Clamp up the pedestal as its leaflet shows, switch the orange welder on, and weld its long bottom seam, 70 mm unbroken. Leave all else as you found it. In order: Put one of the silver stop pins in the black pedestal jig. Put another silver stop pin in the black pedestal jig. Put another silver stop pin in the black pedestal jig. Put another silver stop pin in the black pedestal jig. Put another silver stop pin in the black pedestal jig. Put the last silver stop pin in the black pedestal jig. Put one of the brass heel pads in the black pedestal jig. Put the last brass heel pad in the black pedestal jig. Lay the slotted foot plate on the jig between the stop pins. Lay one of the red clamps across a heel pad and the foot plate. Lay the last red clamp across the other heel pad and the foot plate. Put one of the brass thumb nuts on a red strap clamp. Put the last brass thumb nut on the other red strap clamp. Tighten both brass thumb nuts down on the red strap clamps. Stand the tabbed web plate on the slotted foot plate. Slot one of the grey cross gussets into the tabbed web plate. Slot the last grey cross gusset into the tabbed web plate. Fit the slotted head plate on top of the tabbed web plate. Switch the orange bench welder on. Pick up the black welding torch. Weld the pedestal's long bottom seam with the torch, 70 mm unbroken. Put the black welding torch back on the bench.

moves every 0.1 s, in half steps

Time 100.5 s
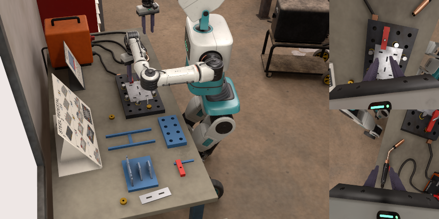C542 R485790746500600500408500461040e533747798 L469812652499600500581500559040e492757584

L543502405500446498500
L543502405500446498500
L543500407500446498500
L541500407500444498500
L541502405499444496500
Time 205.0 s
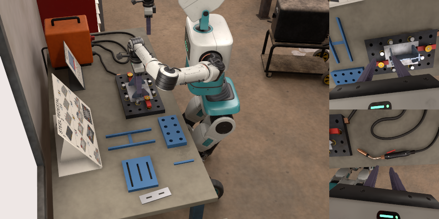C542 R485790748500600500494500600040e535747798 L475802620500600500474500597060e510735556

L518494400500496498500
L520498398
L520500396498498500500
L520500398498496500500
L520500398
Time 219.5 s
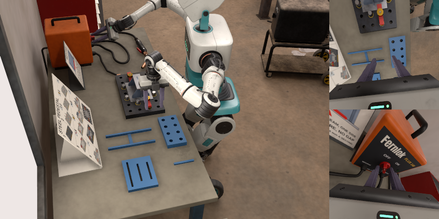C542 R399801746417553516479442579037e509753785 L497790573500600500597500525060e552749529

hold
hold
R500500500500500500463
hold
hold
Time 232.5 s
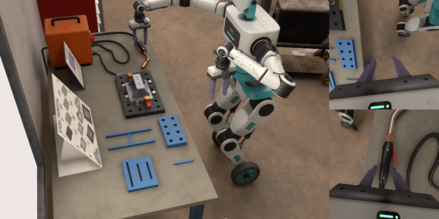C542 R471827770500600500407500464056e542756794 L575790595500600500591500541060e637748561

R500534500
R500522500
hold
hold
hold
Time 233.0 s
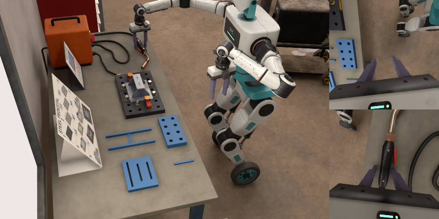C542 R471831770500600500407500464056e542758794 L575790595500600500591500541060e637748561

R500498500500500500460 L500500500500500500512
R500500500500500500460
R500500500500500500460
hold
hold
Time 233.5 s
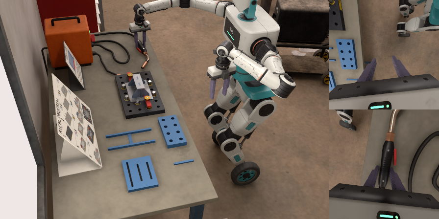C542 R471831770500600500407500464036e542758794 L575790595500600500591500541060e637748561

R500500500500500500461
hold
hold
R500494500 L498500502502498500500
R503466495 L494502515512490496500
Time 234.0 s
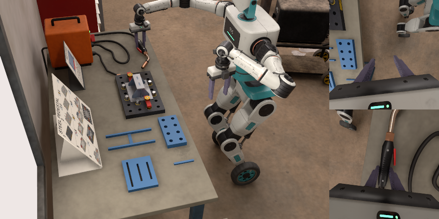C542 R471830770500600501407500464036e542758794 L574790595500600502590499543072e637748561

R509434493 L490506530521484493500
R510414488 L489508536527480494500
R510410488 L489508536527478494500
R514412486 L487506534527478492500
R519420479500504500500 L485506536527478492500
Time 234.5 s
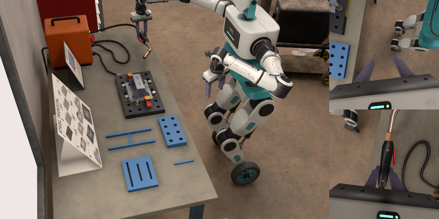C542 R474809766500600500407500464036e543750795 L571792605506596527580479557072e635749561

R527430474500518502500e507470507 L487506536527478494500
R533434465498532502500e512470510 L487504534527478494500
R543440460499542504500e512472512 L487504534527478494500
R548446451501546504500 L485504536527480494500
R551448446501548504500 L485502534527480494500
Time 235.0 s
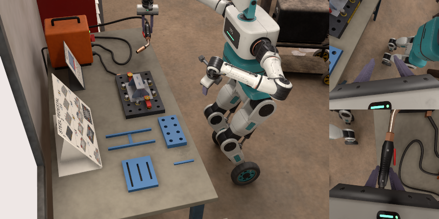C542 R485794755498600501400498497036e545743797 L567793615504586551565459564072e635751561

R551448446499548504500 L484504533529478494500
R553452448499548504500 L484504533527478494500
R553456448501548506500 L485502534527478492500
R552460450503548506500 L485502534527478492500
R552464452500548502500 L484502533527478494500
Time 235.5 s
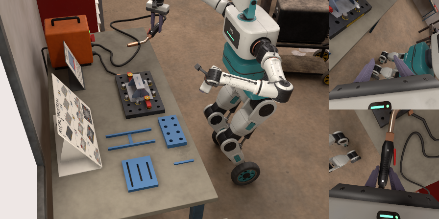C542 R498783741495600503410494542036e546738796 L562794625497569572547437562072e637754561

R554468452493548497500 L482502531527478494500
R558472451489546491500 L482502533527480494500
R560478451486544488500 L482502533527480494500
R558486451486542486500e505492503 L484500531527478492500
R556490454486542486500e505496507 L482500531527478492500
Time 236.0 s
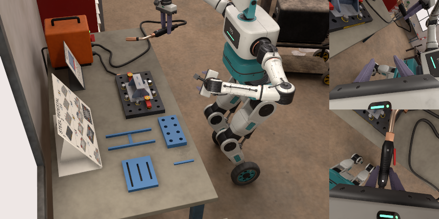C542 R514779727504599490435510575036e546735795 L557794634486549586530420551072e640757561

R554494454486544486500e505500509 L482500531527478494500
R550498453484546486500e506504511 L482502529527478494500
R546498455484542484500e508504515 L482500527527478494500
R537498462484528486500 L485500522522482495500
R526498470482516488500 L488500518516488496500
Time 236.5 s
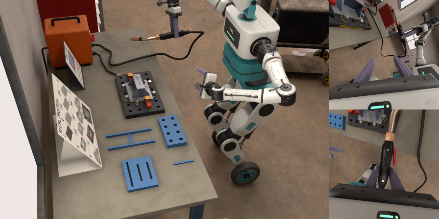C542 R525779715509595471465531589036e548737799 L553795641472530591517408535072e643759561

R521498475482510490500 L490500516514488496500
R519498477484508490500e503504506 L492502515514488496500e506520501
R517496477485506492500e506512513 L494500513514490498500e507530503
R513496480483504492500e506518515 L491502509514490498500e508532503
R512498484483502492500 L491502511512492496500e507530503
